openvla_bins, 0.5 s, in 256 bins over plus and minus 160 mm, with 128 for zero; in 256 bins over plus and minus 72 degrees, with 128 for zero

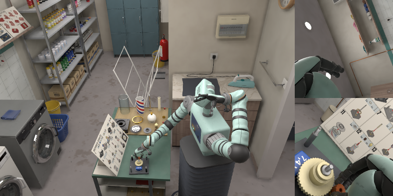R -65 471 1821, 6 82 57, -99 0 10, 12, tips 14 26 104, 19 49 105, 5 52 104. L 276 45 1153, -69 59 -41, 71 66 -24, 81, tips 13 10 103, 18 -89 104, 3 -90 105. Base. Camera 2340, -6 -82 -57

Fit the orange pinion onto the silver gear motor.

128 126 127 128 128 128 2 128 128 128 128 128 128 128 128 128 128 128 128 128 128 128 255 128 128 128 128 128 128 128 128 128 128 128 128
